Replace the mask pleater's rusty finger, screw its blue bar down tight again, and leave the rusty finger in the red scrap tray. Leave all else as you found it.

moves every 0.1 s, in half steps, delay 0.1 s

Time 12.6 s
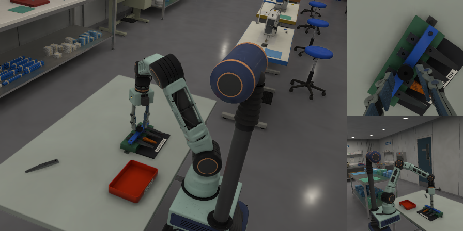C530 R487722592500600500588500547045e508617515

R501516502
R502510499
hold
R500500500
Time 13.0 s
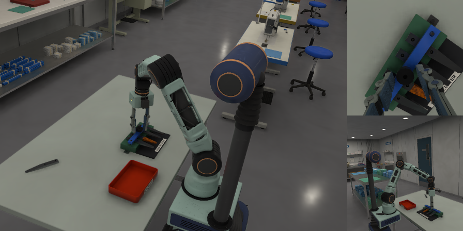C530 R488725592500600500588500547045e507617515

R498500501500500500460
R498500501500500500460
R500500500500500500460
R500500500500500500463
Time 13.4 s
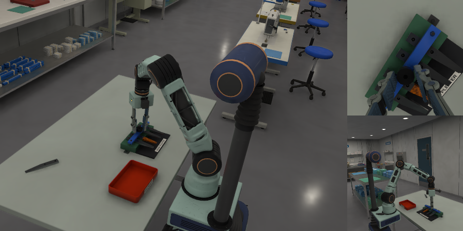C530 R488725593500600500588500547031e507618515

hold
hold
hold
hold
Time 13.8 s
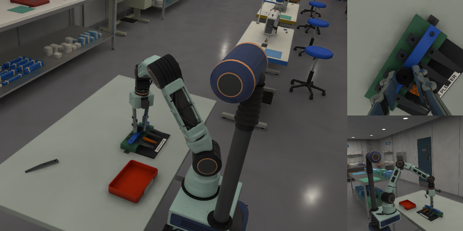C530 R488725593500600500588500547030e507618515

R500500500500450500500
R500500500500400500500
R499500498498384501500
R497500499497382499500
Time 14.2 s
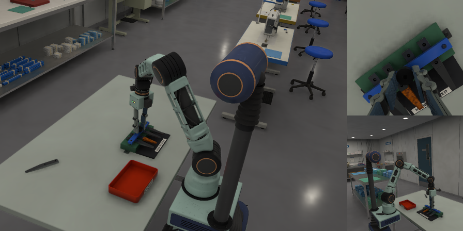C530 R488725593500600500536500593030e513615518

R497500499497382499500
R497500499497384499500
R497500499497384499500
R497500499497384499500
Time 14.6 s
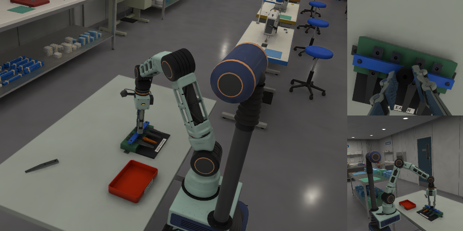C530 R488725593499600501460499591030e519612522

R497500499497384497500
R497500497498382496500
R497500497498382496500
R498500496498382496500
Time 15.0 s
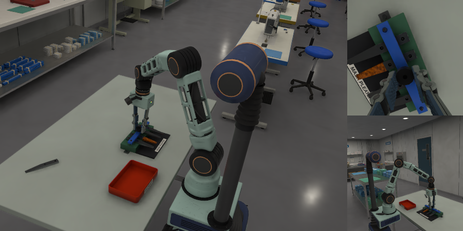C530 R488724593499600500401499515030e524611525

R498500496498384496500
R498500496500382496500
R498500496500382496500
R498500496500384496500
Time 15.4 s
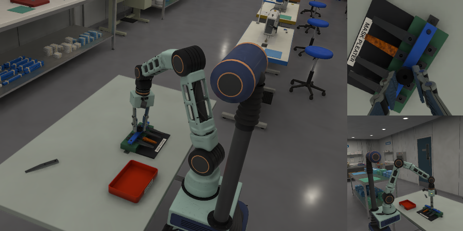C530 R488724593498600499426498432030e527611528

R498500496502384495500
R499500498503380497500
R499500498503382497500
R499500498503382497500
